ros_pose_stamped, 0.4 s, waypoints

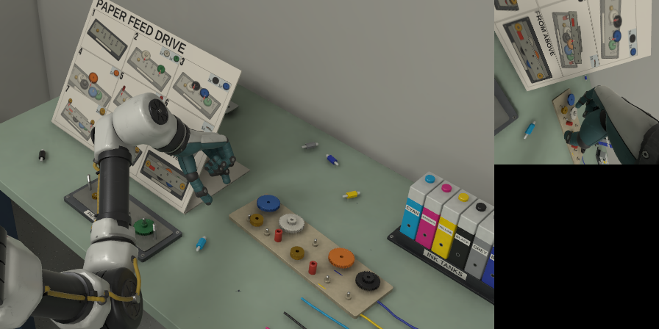R 486 -506 112, -32 -41 -86, 83 -55 -5, 34, tips 15 13 124, 15 81 125, 6 43 74, -10 40 66, -21 39 59. Base. Camera -583 -401 1042, 77 -11 -63, -11 -99 5
pose: {position: {x: 0.4858, y: -0.5062, z: 0.1116}, orientation: {x: 0.845, y: 0.463, z: -0.248, w: 0.104}}
gripper: {position: 0.0339}
thumb: {thumb_x: 0.0153, thumb_y: 0.0131, thumb_z: 0.1243}
index: {index_x: 0.0149, index_y: 0.0808, index_z: 0.1254}
middle: {middle_x: 0.0065, middle_y: 0.0432, middle_z: 0.0739}
ring: {ring_x: -0.0097, ring_y: 0.0402, ring_z: 0.0657}
little: {little_x: -0.0215, little_y: 0.0392, little_z: 0.0594}
base: {forward: 0.0000, left: 0.0000, turn_left: 0.000}

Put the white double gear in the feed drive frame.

pose: {position: {x: 0.4830, y: -0.6179, z: 0.0958}, orientation: {x: 0.752, y: 0.598, z: -0.213, w: 0.177}}
gripper: {position: 0.0340}
thumb: {thumb_x: 0.0152, thumb_y: 0.0133, thumb_z: 0.1243}
index: {index_x: 0.0149, index_y: 0.0807, index_z: 0.1253}
middle: {middle_x: 0.0065, middle_y: 0.0439, middle_z: 0.0733}
ring: {ring_x: -0.0097, ring_y: 0.0399, ring_z: 0.0655}
little: {little_x: -0.0213, little_y: 0.0392, little_z: 0.0595}
base: {forward: 0.0002, left: 0.0001, turn_left: 0.000}
